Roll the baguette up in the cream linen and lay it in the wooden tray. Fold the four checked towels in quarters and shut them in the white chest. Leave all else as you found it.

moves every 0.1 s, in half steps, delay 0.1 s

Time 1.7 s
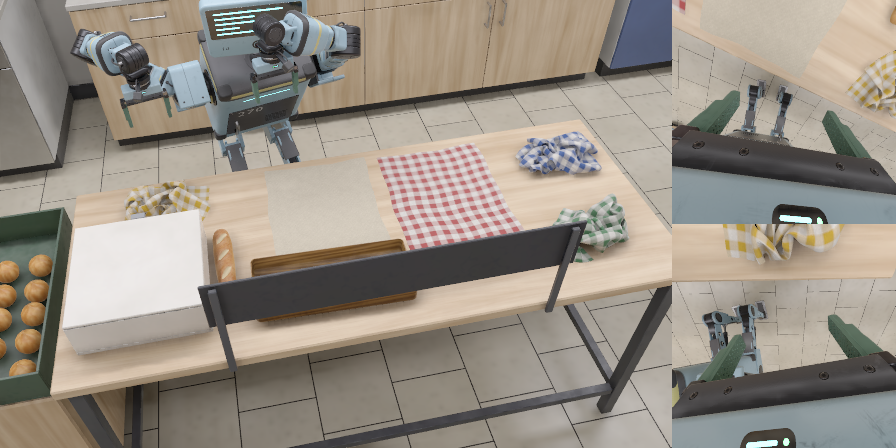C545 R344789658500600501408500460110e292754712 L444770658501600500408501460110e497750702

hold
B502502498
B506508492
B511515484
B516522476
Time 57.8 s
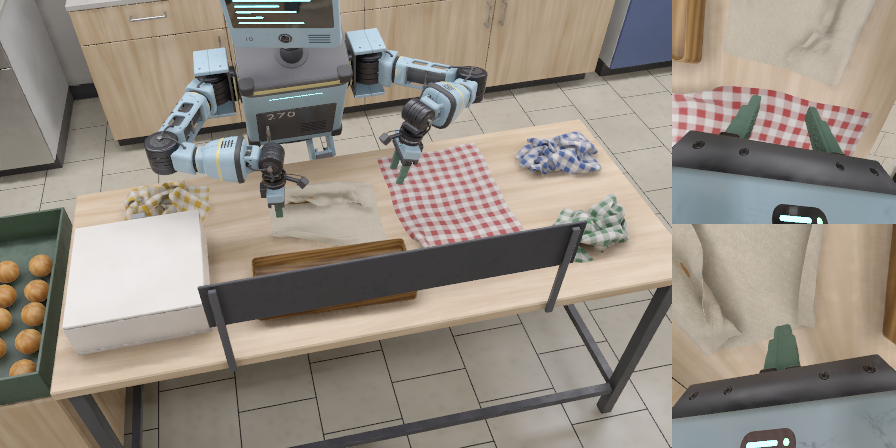C545 R446832594500600500504500400000e368777603 L531811611475597495481500598060e592774674

R502532504
R498526500500500500500
R500522498
R502516500
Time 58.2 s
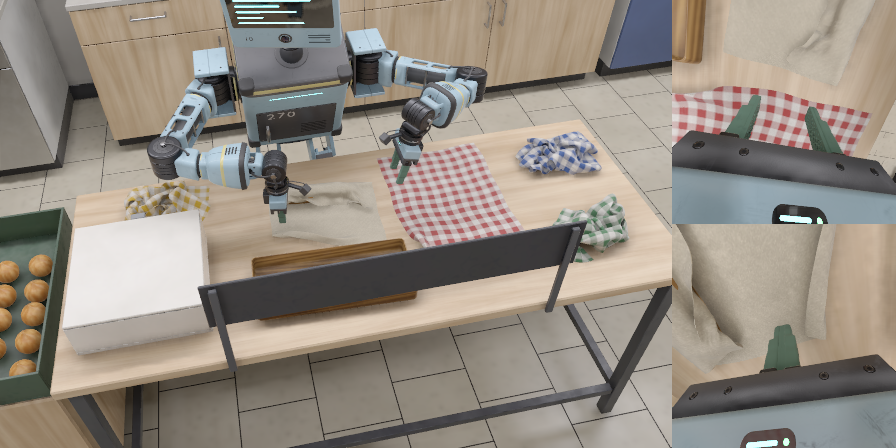C545 R447840595500600500502500400000e369781603 L531810611475597495481500598060e592774674

R500512500
R500506494
R501500488
R501498480
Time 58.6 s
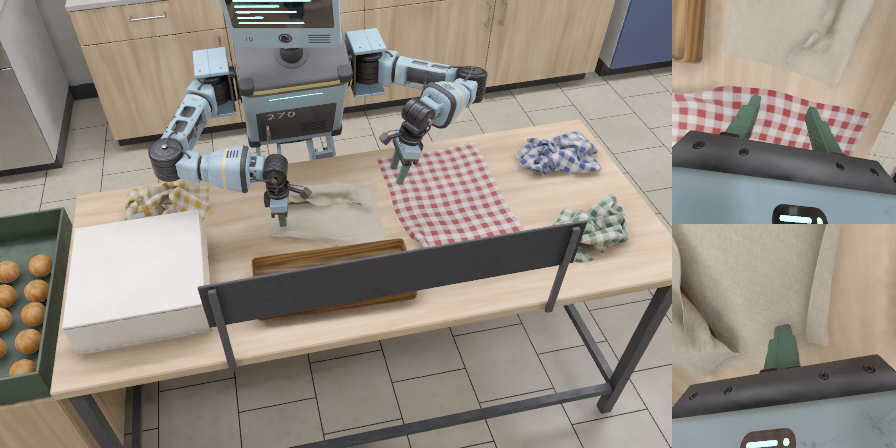C545 R447842595500600500502500400000e369782603 L531810611475597495481500598060e592774674

R501498474
R502498470
R502498466
R502500466
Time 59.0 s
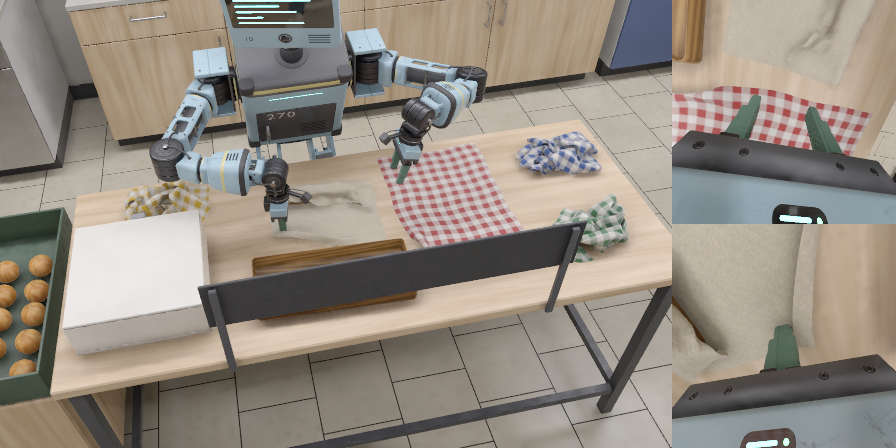C545 R447842589500600500502500400000e370782603 L531810611475597495481500598060e592774674

R504500466e510492497
R504500466
R502498466
R502498466
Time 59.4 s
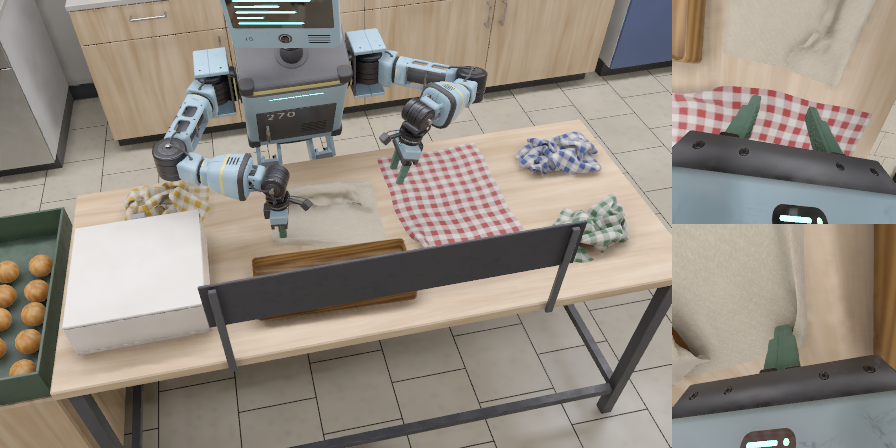C545 R448842582500600500502500400000e373781602 L531810611475597495481500598060e592774674

R502500464
R502500464
R502498468
R503498476
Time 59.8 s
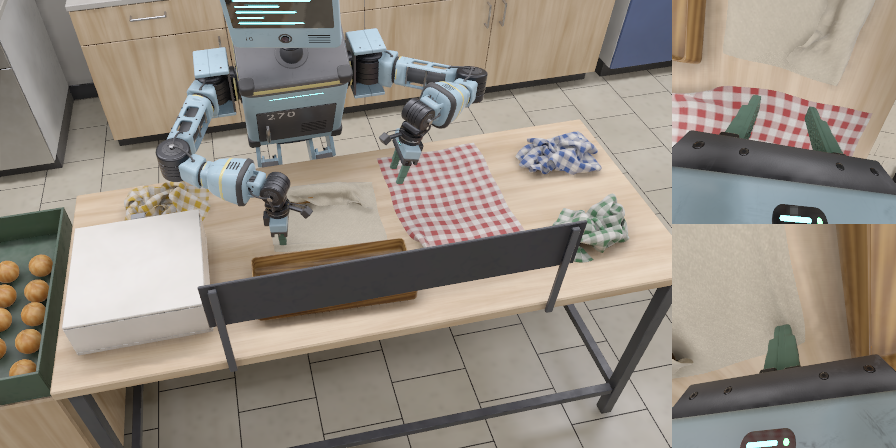C545 R448842574500600501502501400000e375781602 L531810611475597495481500598060e592774674

R503494486
R502468498
R502440508
R501428512e496460500
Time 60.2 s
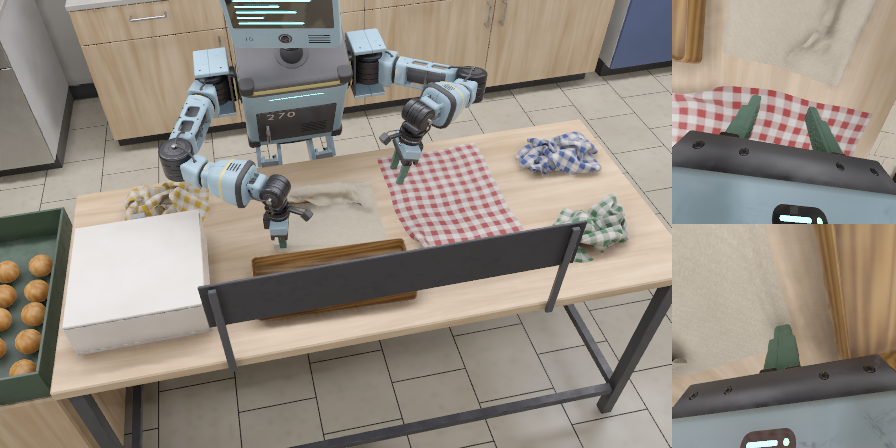C545 R449839571500600501502501400000e377780601 L531810611475597495481500598060e592774674

R501432512e498460500
R502458508
R500488504500500500500
R500500500
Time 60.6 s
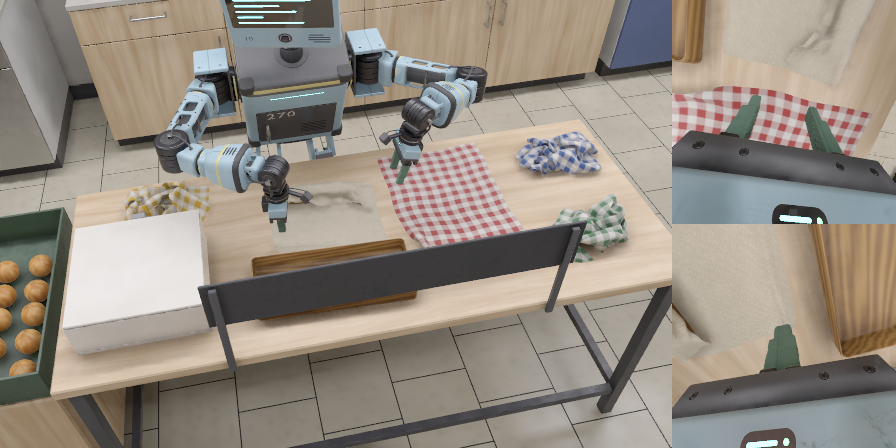C545 R449826573500600500502500400000e376773601 L531810611475597495481500598060e592774674

hold
R500500500500502500510
R502500504504514504500
R501500510508526508512
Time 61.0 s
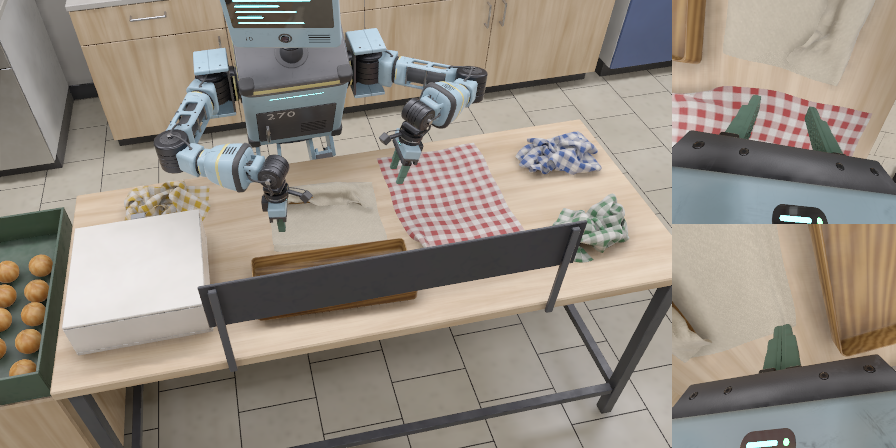C545 R449826573500600500501500400006e376773601 L531810611475597495481500598060e592774674

R505500516509530511500
R509498525511530513509
R512498533511530513500
R516496539509532511510
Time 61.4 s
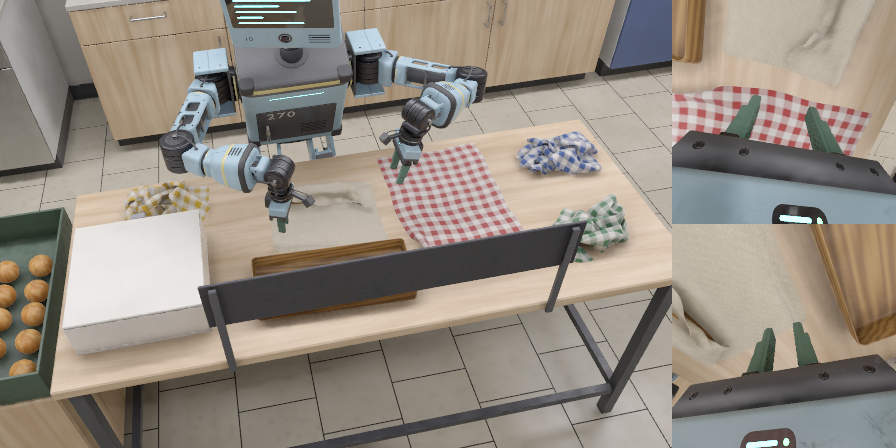C545 R450825577493599507480506402027e381773600 L531810611475597495481500598060e592774674

R518496545509532511500
R519496549511530511509
R523496553511530511500e522496499
R525496557511532511509e522494499
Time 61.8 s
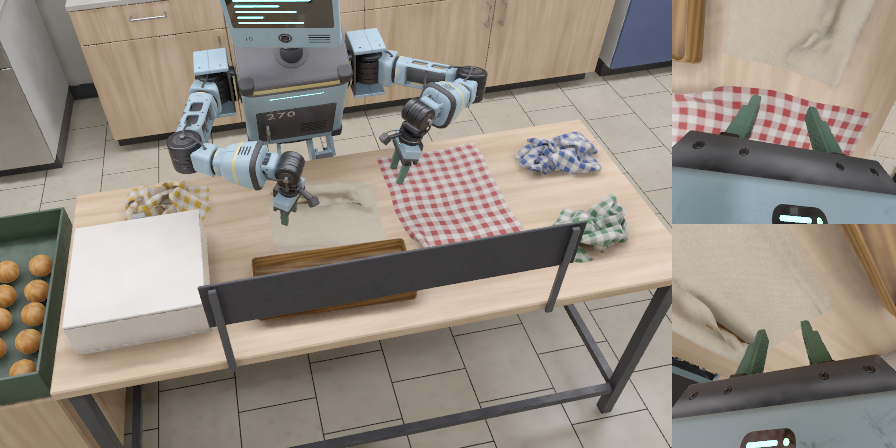C545 R454825586488598517457510410046e386773600 L531810611475597495481500598060e592774674

R525496559509532511500
R525496561509532513509
R527494564511530511500
R526494566511530511509
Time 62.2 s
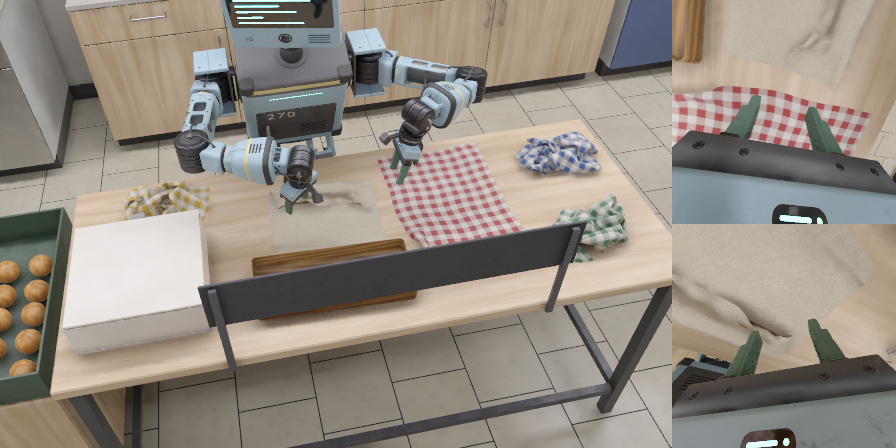C545 R458824598485596526439511422062e391773600 L531810611475597495481500598060e592774674

R526494566511532511500
R524496565511532511509
R525496563509532511500
R523494561509530511509e516498501
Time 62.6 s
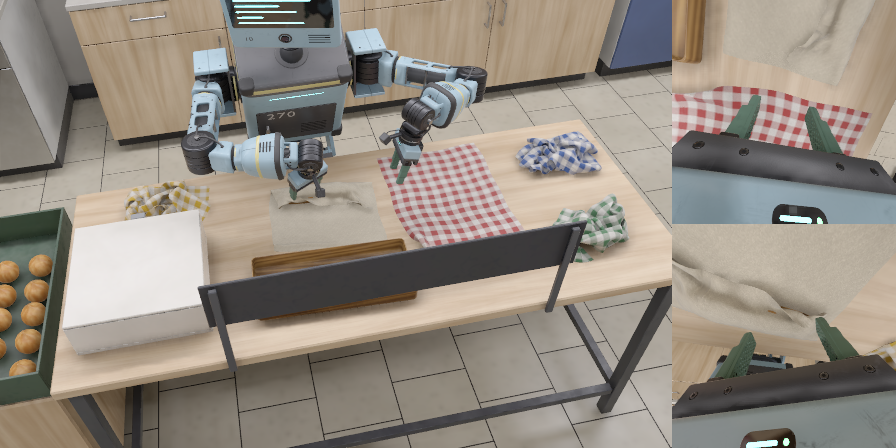C545 R465822614485591538419511442082e395774600 L531810611475597495481500598060e592774674

R521494557511530511500
R517496555511532513510
R515498551511532513500
R513496549509532511509
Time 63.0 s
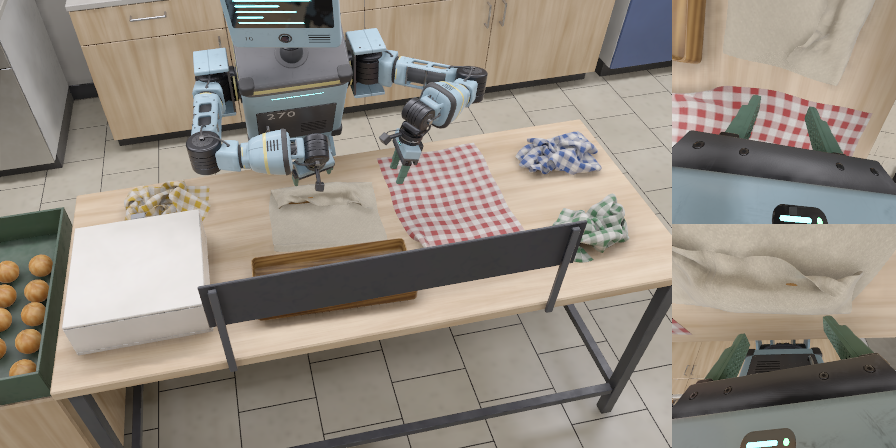C545 R469821626487587548407507463101e398775600 L531810611475597495481500598060e592774674

R508496542509532511500
R504498536510528509500
R500508532508518506500
R498518530
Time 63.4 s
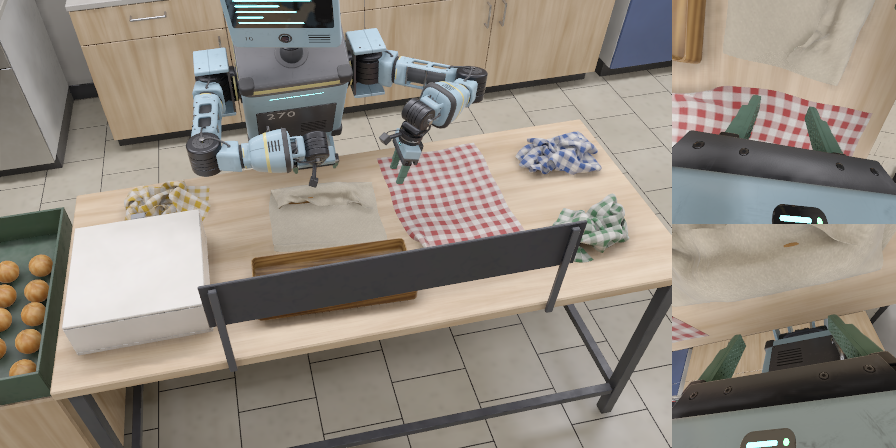C545 R471821635492583555401501483110e397776600 L531810611475597495481500598060e592774674

R496528530500500500500
R496538528
R497546524e502520502
R497548520e502520502
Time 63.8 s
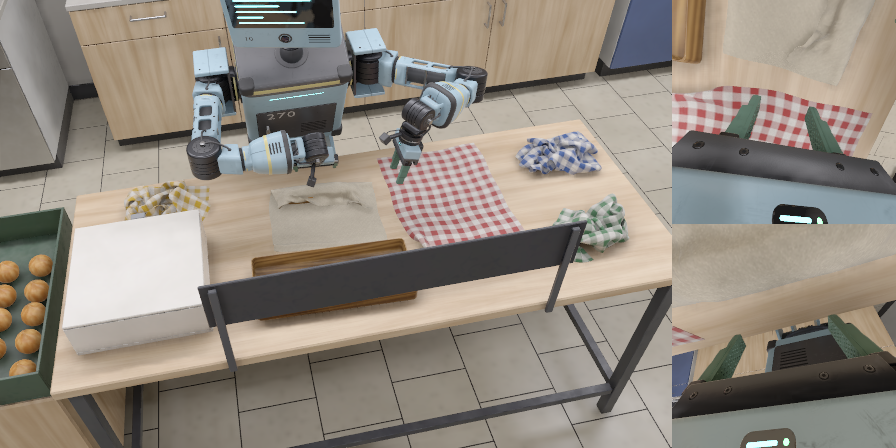C545 R471827643493582557401500488110e397780600 L531810611475597495481500598060e592774674

R499544514e502520502
R499540510
R500532504
R500526500
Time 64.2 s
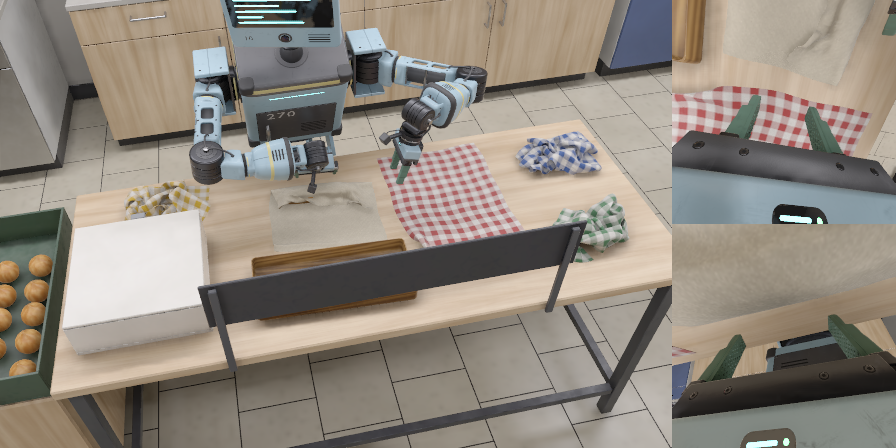C545 R471835646493582557401500488110e398784601 L531810611475597495481500598060e592774674

R500520496
R500514494
R501508490
R501502486
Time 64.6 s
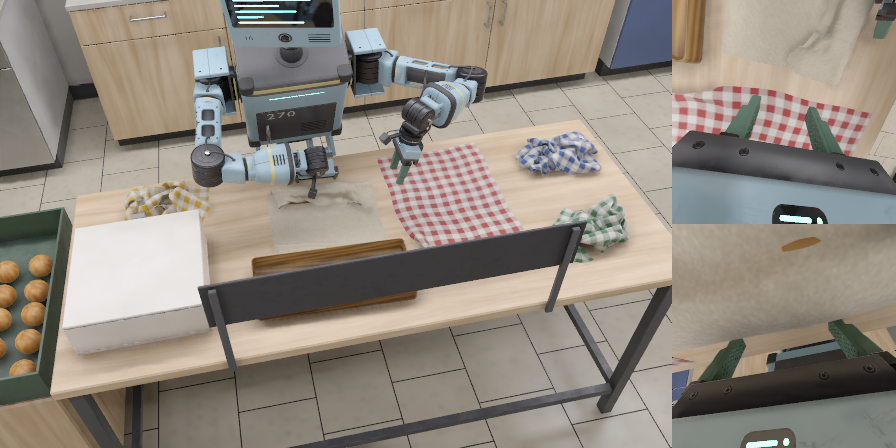C545 R471841645493582557401500488110e398787601 L531810611475597495481500598060e592774674

R501496484
R503492486
R503490486
R501488486
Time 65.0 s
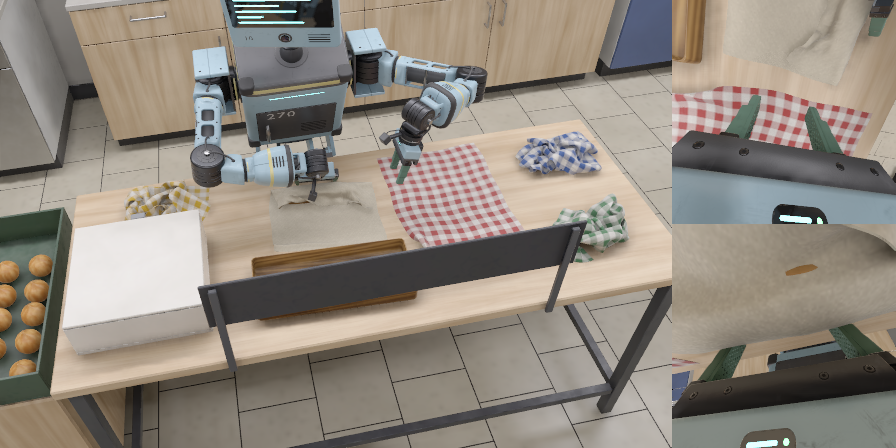C545 R471840642493582557401500488110e397787601 L531810611475597495481500598060e592774674

R501486484
R503486484
R503486484
R503486484
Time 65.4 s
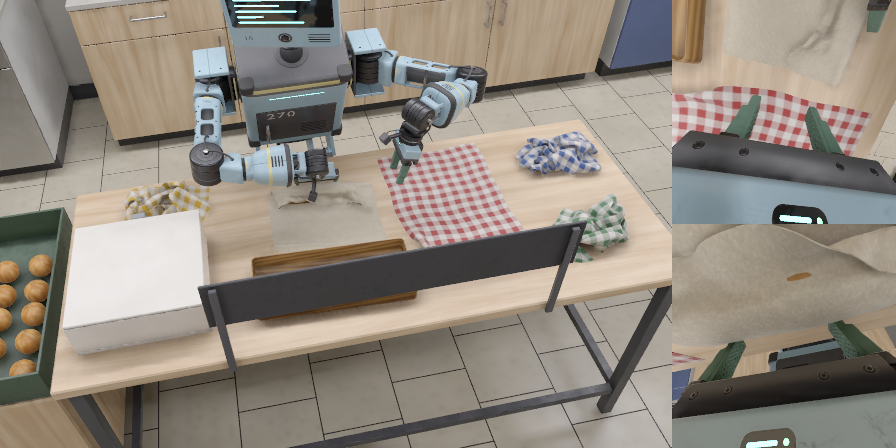C545 R471838640493582557401500488110e397785601 L531810611475597495481500598060e592774674

R501486480
R503488478
R503488482
R503490486
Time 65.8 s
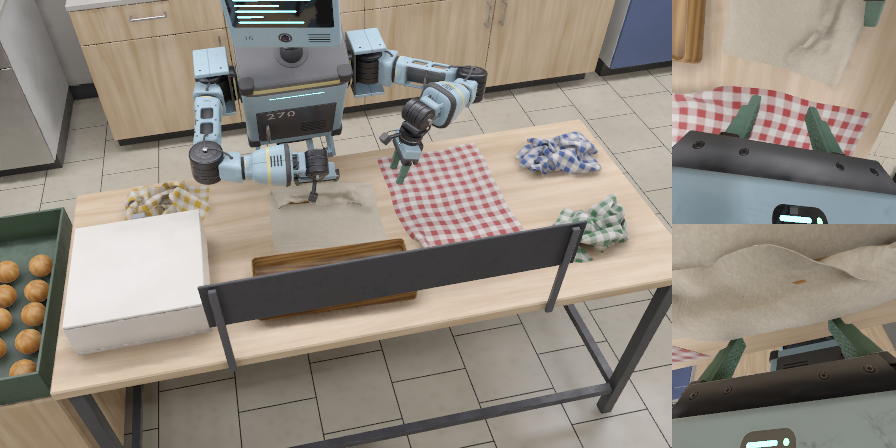C545 R472835635493582557401500488110e397784600 L531810611475597495481500598060e592774674

hold
hold
hold
hold
R500504504
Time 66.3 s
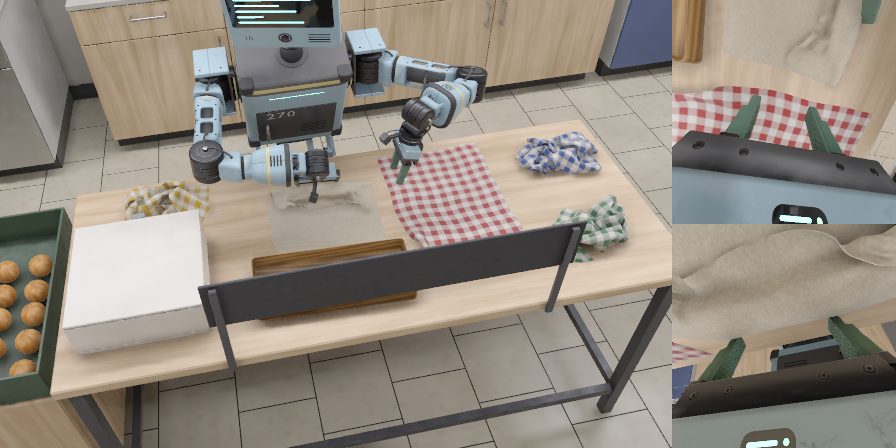C545 R472833633493582557401500488110e398783600 L531810611475597495481500598060e592774674

R498510508
R497518516
R497522522e500506500
R499524524500498500500
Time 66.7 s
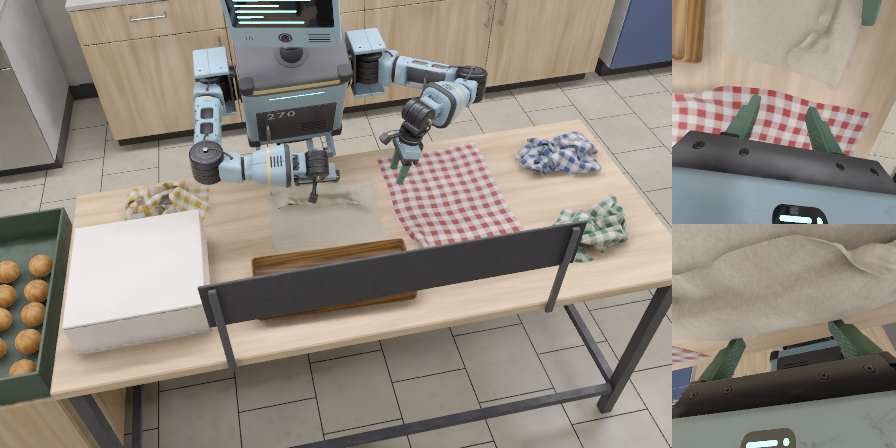C545 R472835635493582557401500488110e397784601 L531810611475597495481500598060e592774674

R499524524
R497520520
R497514512
R500508502
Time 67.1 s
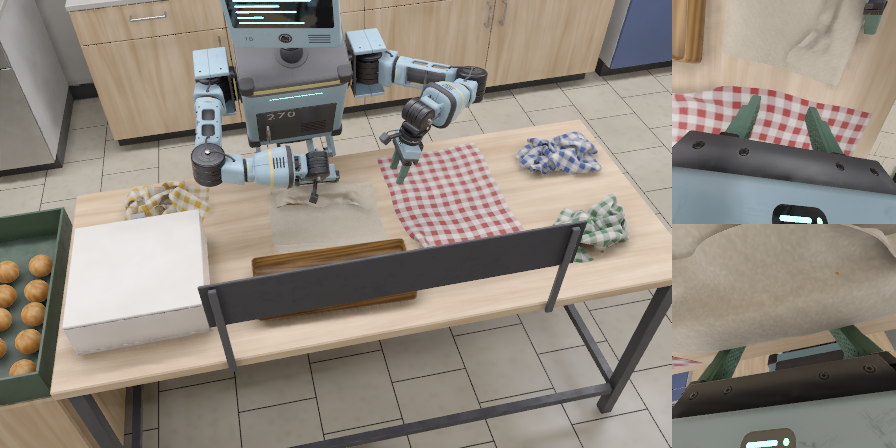C545 R471840640493582557401500487110e398786601 L531810611475597495481500598060e592774674

R500502494
R501496490
R503492488
R503490486
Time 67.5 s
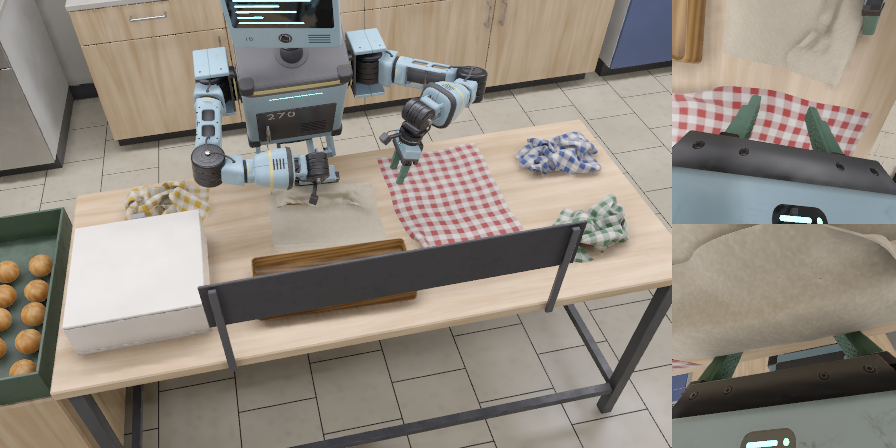C545 R471841639493582557401500487110e398787601 L531810611475597495481500598060e592774674

R503486484
R501486484
R501486484
R503488482
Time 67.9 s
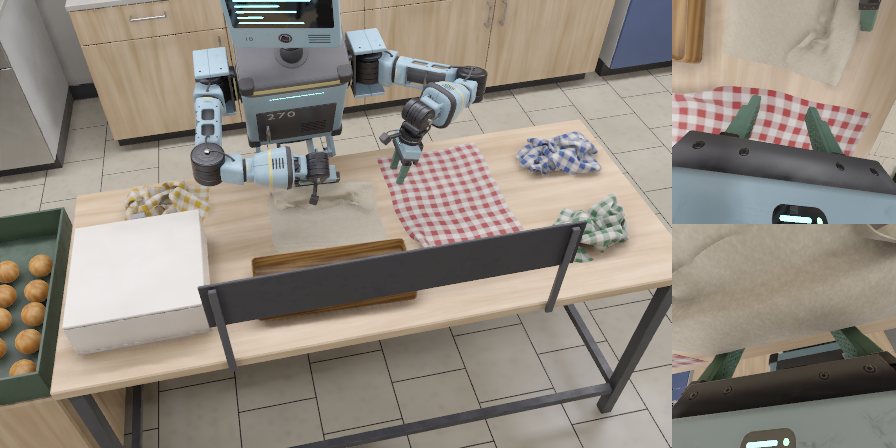C545 R472838636492582557401500487110e398785601 L531810611475597495481500598060e592774674

R503488482
R503488484
R503488482
R503488482
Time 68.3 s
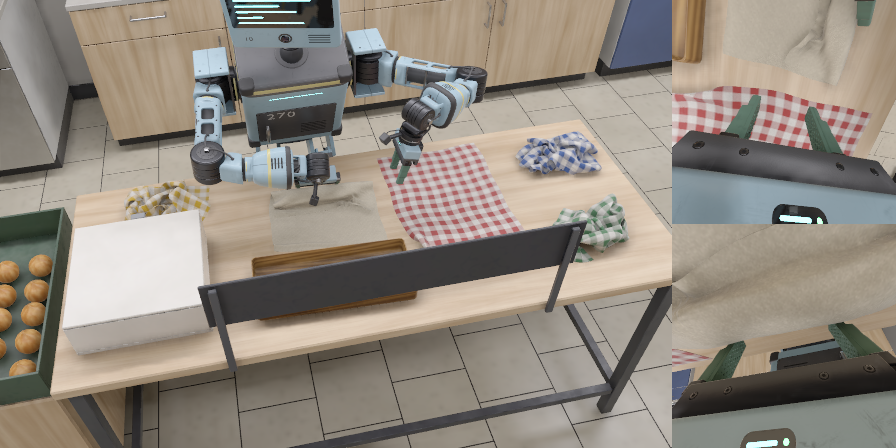C545 R472836632493582557401500487110e398784601 L531810611475597495481500598060e592774674

R503488482
R503490480
R503490480
R503490480
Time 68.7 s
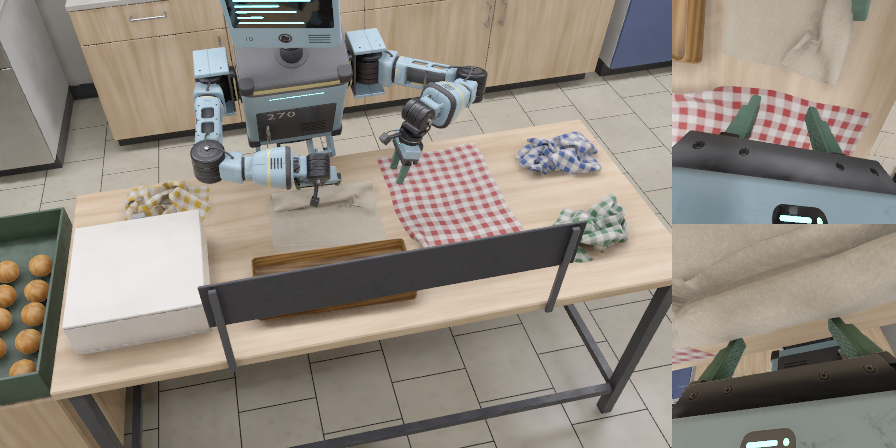C545 R473833629493582557401500487110e399783600 L531810611475597495481500598060e592774674

R503492480
R501492480e502490500
R501492480e502490500
R503494480e506492500
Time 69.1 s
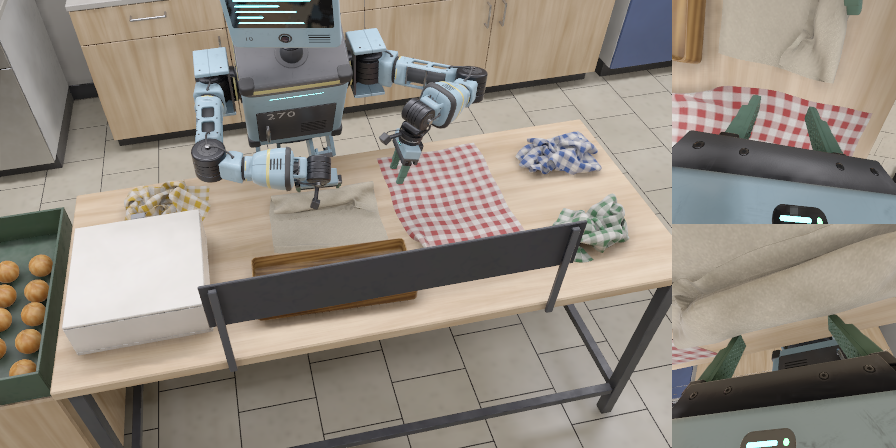C545 R473831625492582557401500487110e400781600 L531810611475597495481500598060e592774674

R503494480
R503494480
R503494480
R503496478
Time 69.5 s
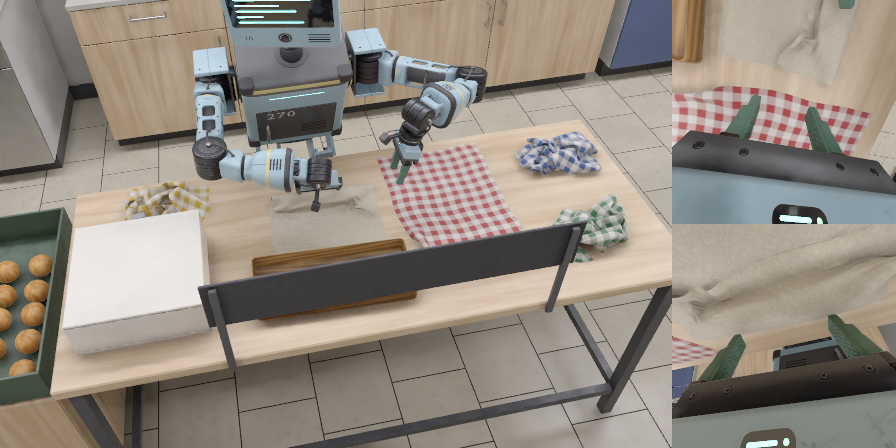C545 R474830620492582557401500487110e401780600 L531810611475597495481500598060e592774674

R503498474
R503500476
R503500482
R501500490
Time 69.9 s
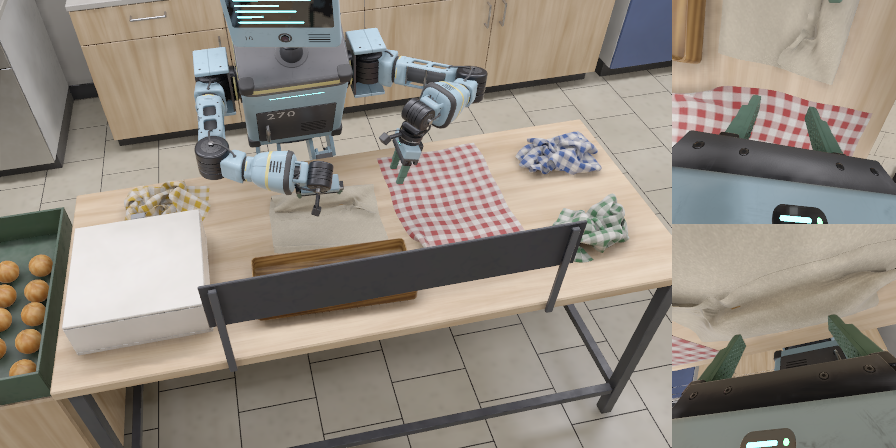C545 R475829615492582557401500487110e403780601 L531810611475597495481500598060e592774674

hold
hold
hold
R498496496494488494500
R495492490491476487500
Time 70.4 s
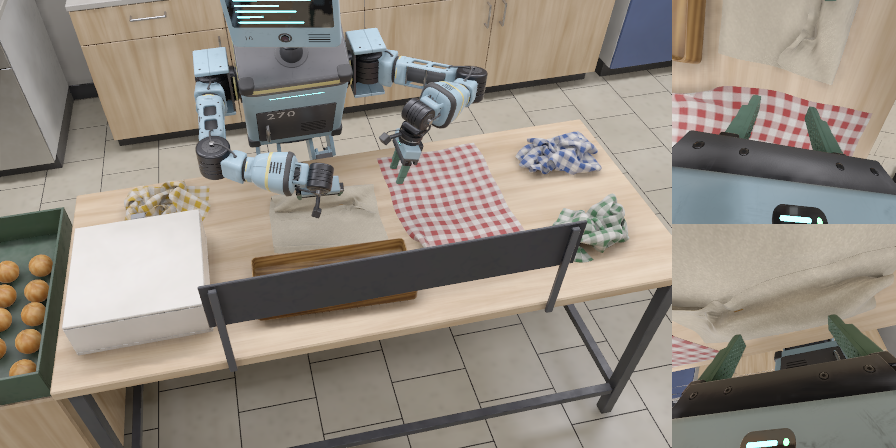C545 R475829613492582557401500487110e403780601 L531810611475597495481500598060e592774674

R491484483489472483500
R487480477489472483500
R484474471487472485500e486474497
R484472469487472485500e486472497
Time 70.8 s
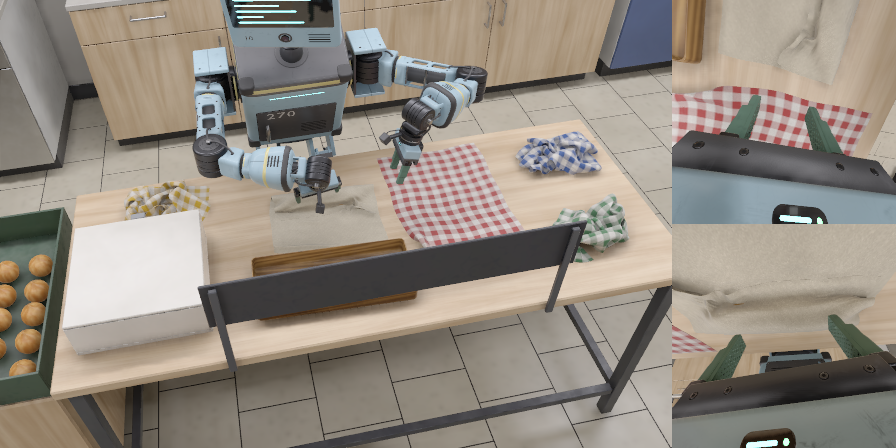C545 R473826610491587549406509468110e401777600 L531810611475597495481500598060e592774674

R482474467489472485500e486478497
R482478467489472485500
R484482467489472485500
R484488467489472487492
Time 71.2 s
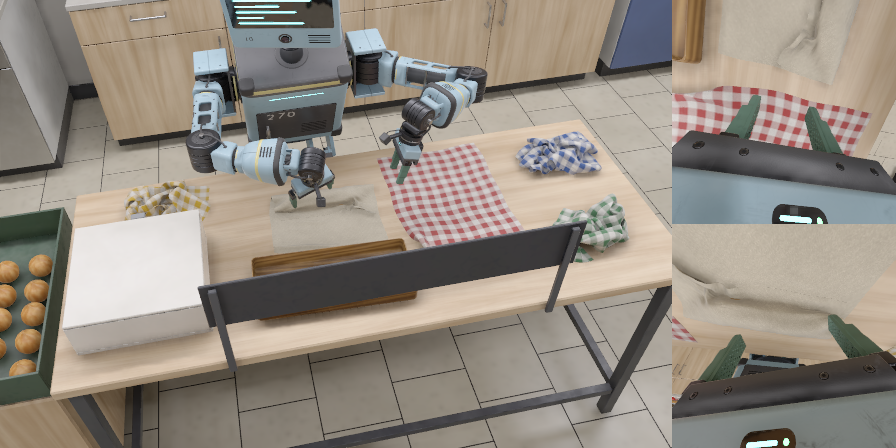C545 R469821604492591541414514450110e397772600 L531810611475597495481500598060e592774674

R486496469489472489500 L496502494500502496500
R486502469490470491488 L493506488500502494497
R484504467490468491500 L487510479502502492500
R482506465490468491492 L480514469502502492500
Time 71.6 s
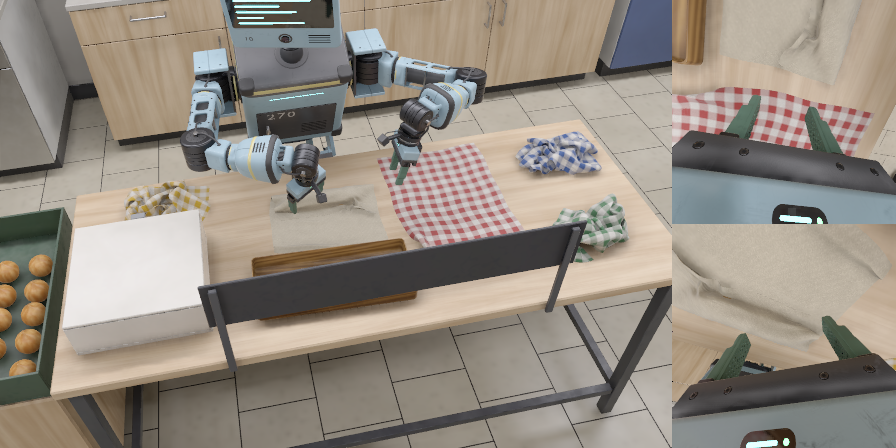C545 R466819596492595530431517430094e395771600 L531811610477597495482500598057e591774672

R482508463490468493500 L474516461500502492500e471494448
R484510463490468493492 L468520454501502490496e469494448
R484508463490470493500 L467520448501502490500
R484508463490470493492 L463522446500502492500
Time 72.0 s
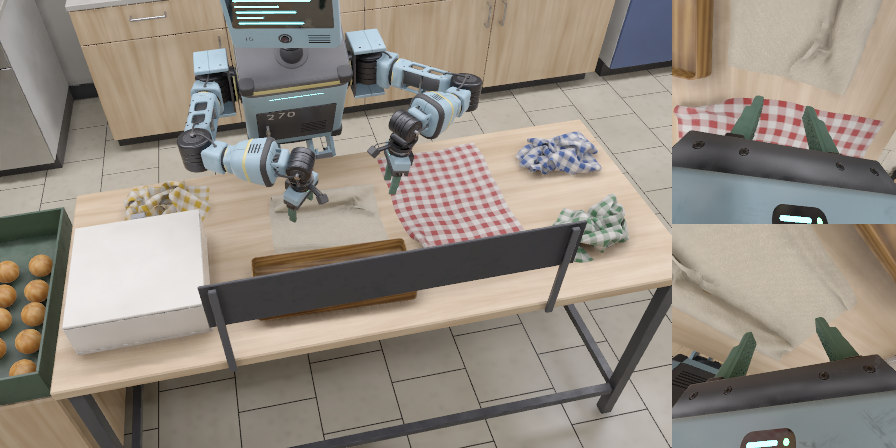C545 R462821588492597522451515414078e392771600 L525814602484599497483500599053e585773661

R486510465490468491500 L463524446500502492500
R488508467488468491492 L463522446500502492497
R488508469488468491500e480494501 L465522448500502492500
R489508473490468493492e484496501 L467520452500502492500
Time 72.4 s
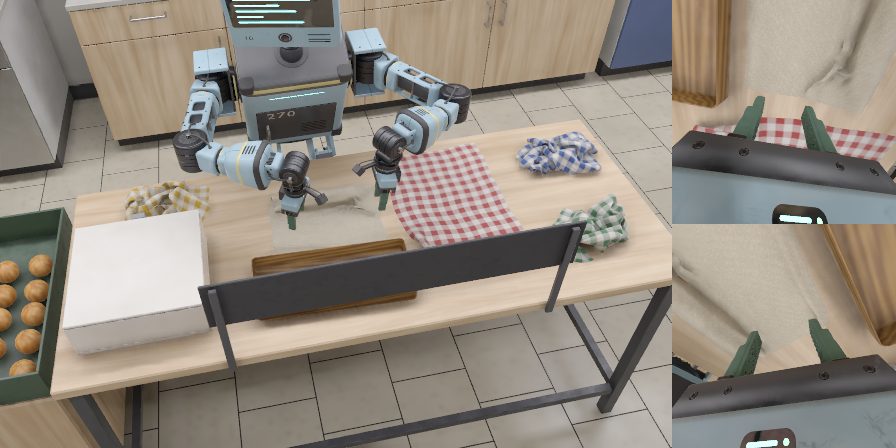C545 R459823580493599513474511404062e389772600 L517820590490599498485500599050e575774648

R491506475490468493500 L472518458501504490500
R493506480490470493492 L478514465501502490496
R495504486490470491500 L485510475500502492500
R498502492490470491500 L489506483500502494500
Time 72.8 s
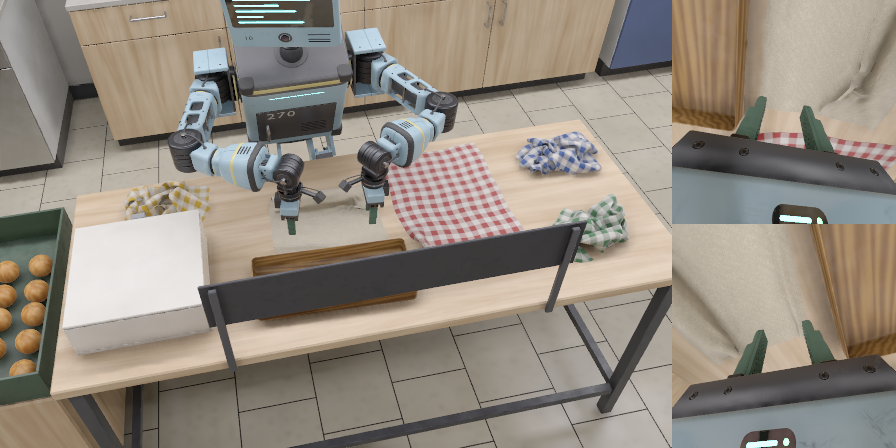C545 R457824575497600505498504400046e386772600 L511823581497600499487500599046e564774639

R500500494494482496500 L494502492500502496500
hold
L502500500
hold
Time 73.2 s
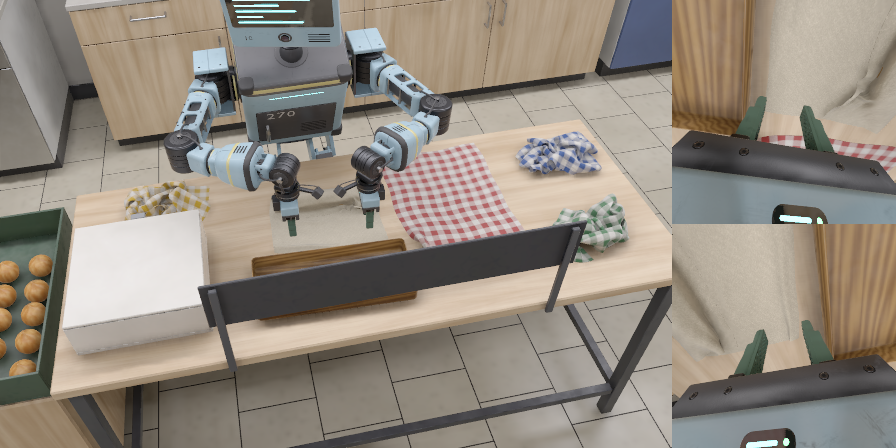C545 R457824573500600500512500401046e383773600 L509824578500600500488500599046e561774637

L500500500
R500500498 L500500496 B498500500
R500500492 L500500492 B496500500
R501500488 L501500490 B494501500
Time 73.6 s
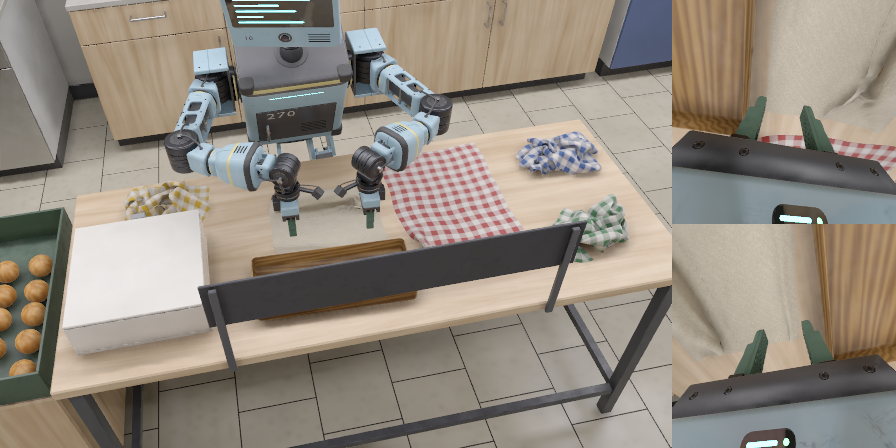C545 R457824573500600500512500401046e383773601 L509824578500600500488500599046e561774637

R501500484 L501500484 B492502500
R501500480 L501500478 B490502500
R501500476 L501498476 B488501500
R500500472 L499498474 B486502500
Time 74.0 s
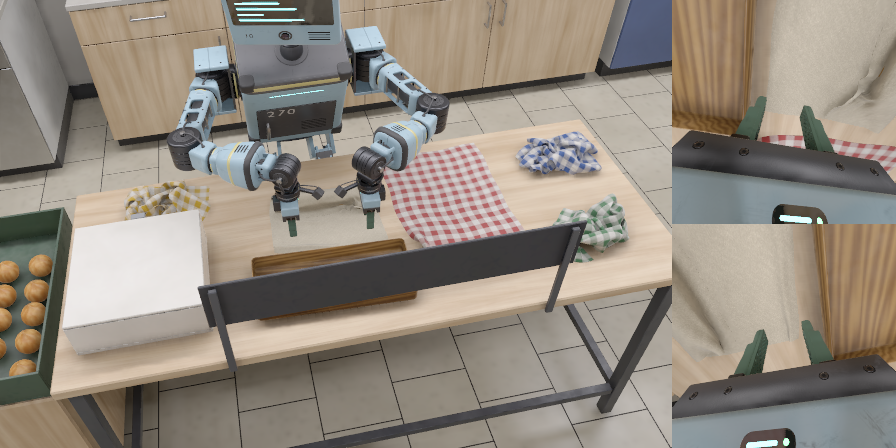C545 R457824573500600500512500401046e385773604 L509825578500600500488500599046e558774639

R500498472 L502498472e481492489 B485502500
R504498470 L504500470e477492487 B485502500
R504500470 L504500470 B486502500
R500502468498500500500 L500502468 B485502500
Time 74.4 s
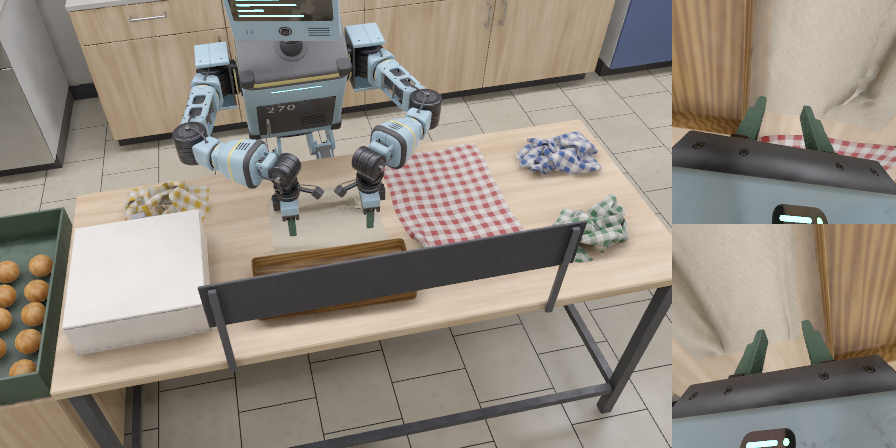C545 R457824574500600501512501401046e388773610 L509824579500600500488500599046e553773643

R502500472 L502500470 B486502500
R501498474 L501498474 B487502500
R501500476 L501500476 B488502500
R501502478 L501502480 B490502500
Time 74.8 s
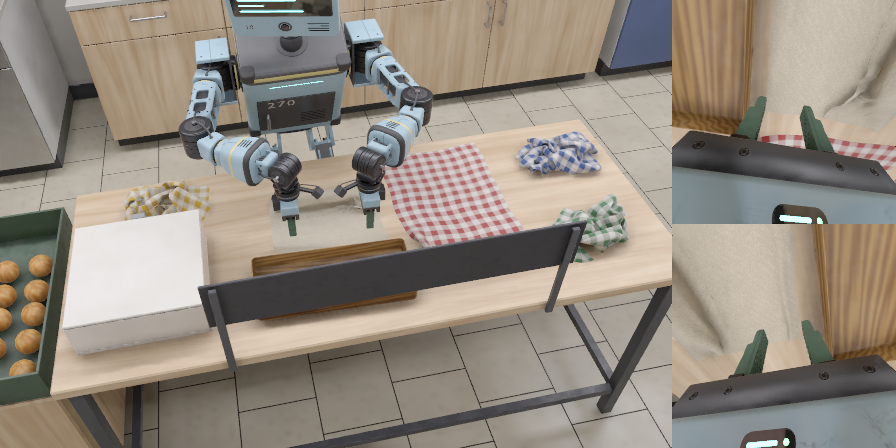C545 R457824573500600500512500401046e391773616 L509824578500600500488500599046e547773646

R501500484 L501500484 B493501500
R501500488 L501500488 B495501500
R500500492 L500500492 B497500500
hold
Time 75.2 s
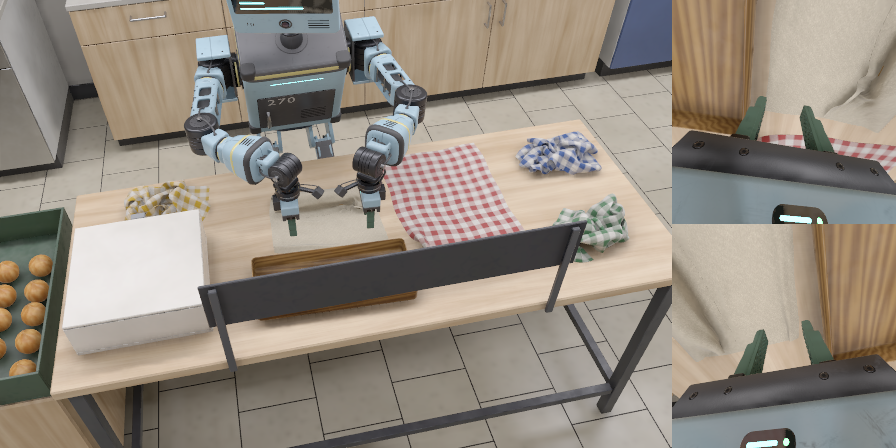C545 R457824573500600500512500401046e394773620 L509824579500600500488500599046e543773648

hold
hold
hold
hold
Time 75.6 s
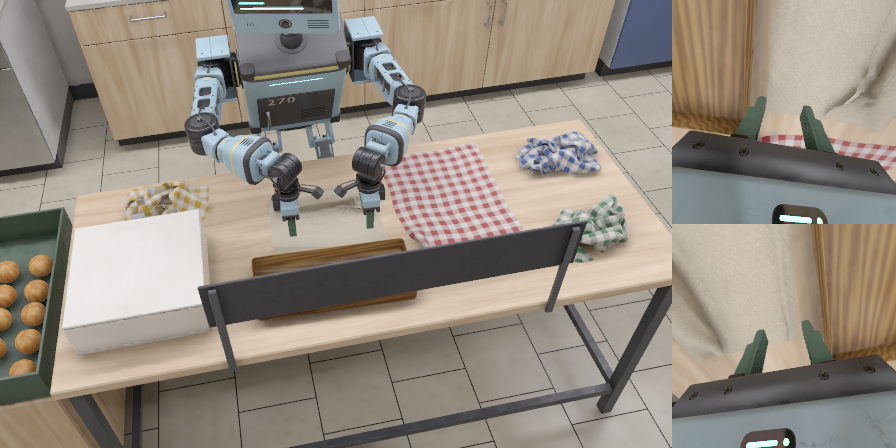C545 R457824573500600500512500401046e394773620 L509824578500600500488500599046e543773649

hold
R500514502 L500514502
R500530506500502500500 L500530502
R500548508500504500500 L500548504
R499556510500504500500 L498558504
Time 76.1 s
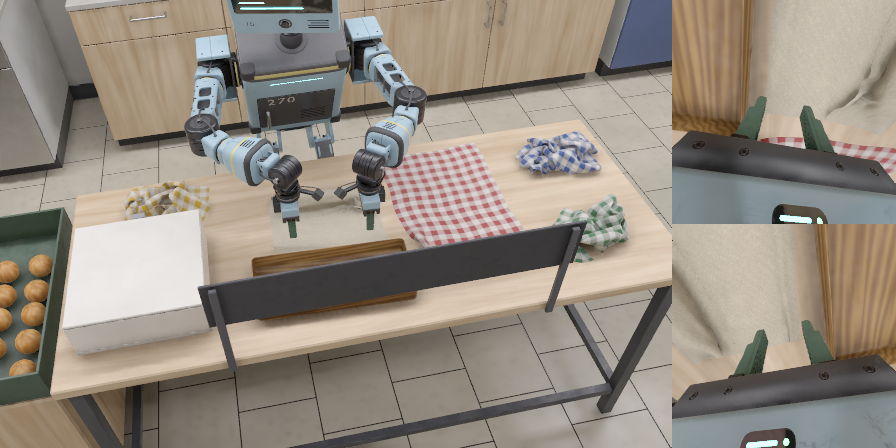C545 R457826574500600500512500401046e394775620 L509826579500600500488500599046e543775649

R499556510 L500556504
R500546506500502500500 L500546502
R500534504 L500534500
R500522500 L500524500
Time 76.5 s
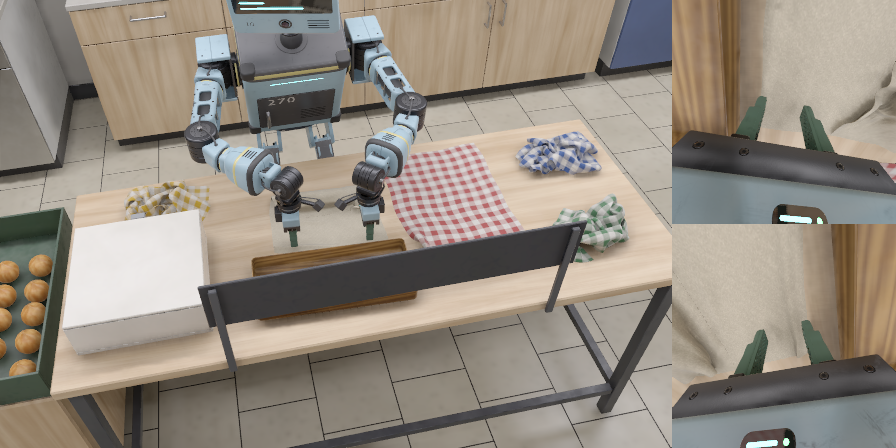C545 R457838576500600500510500400046e392781620 L509838579500600500488500599046e544781649

R500518500 L500516500
R500514500 L500514500
R500510500 L500510500
R500506500 L500506500
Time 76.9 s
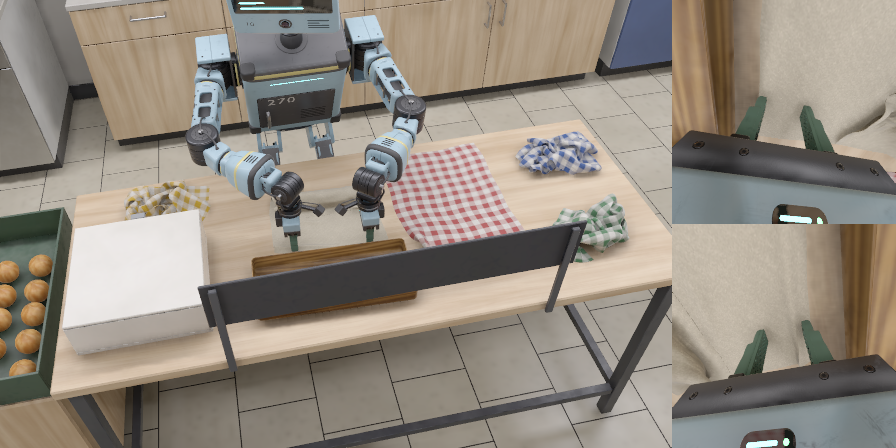C545 R457843576500600500509500400046e393783620 L509843579500600500488500599046e544783649

hold
L500504500
hold
hold
R500502500500500500492 L500504500502500500492
